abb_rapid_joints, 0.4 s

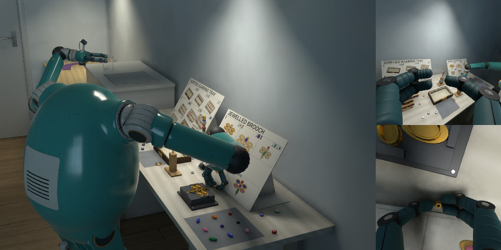R joints 45 61 -48 108 -113 86 154, 407 -278 0, 1 0 -100, 24 97 0, 14, tips 0 -18 129, 12 12 130, -12 15 130. L joints 35 61 30 80 -56 88 -131, 470 410 437, 47 -88 -8, -88 -47 11, 21, tips 0 20 129, 12 -18 130, -12 -18 130. Torso joints 484. Base. Camera -928 -1116 846, 76 56 -34, 60 -80 2
T_ROB_R: MoveAbsJ [44.7,61.1,-48.4,107.7,-113.4,86.1,153.9], vmax, fine, tool0;
T_ROB_R: g_MoveTo 14.4;
T_ROB_R: Set_thumb [0.0,-17.9,128.9];
T_ROB_R: Set_index [11.5,12.3,129.9];
T_ROB_R: Set_middle [-11.5,14.8,130.4];
T_ROB_L: MoveAbsJ [34.6,60.7,29.8,79.6,-56.5,88.0,-130.6], vmax, fine, tool0;
T_ROB_L: g_MoveTo 20.7;
T_ROB_L: Set_thumb [0.0,19.7,129.3];
T_ROB_L: Set_index [11.5,-18.1,130.4];
T_ROB_L: Set_middle [-11.5,-18.1,130.4];
Set_torso [483.8];
Set_base [0.0,0.0,0.0];

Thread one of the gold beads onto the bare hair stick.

T_ROB_R: MoveAbsJ [44.6,61.2,-48.4,108.1,-113.5,86.1,154.2], vmax, fine, tool0;
T_ROB_R: g_MoveTo 16.1;
T_ROB_R: Set_thumb [0.0,-17.2,128.9];
T_ROB_R: Set_index [11.5,16.6,129.9];
T_ROB_R: Set_middle [-11.5,15.6,130.5];
T_ROB_L: g_MoveTo 20.6;
T_ROB_L: Set_thumb [0.0,19.9,129.4];
T_ROB_L: Set_index [11.5,-18.3,130.6];
T_ROB_L: Set_middle [-11.5,-18.3,130.6];
Set_base [-0.1,0.0,0.0];
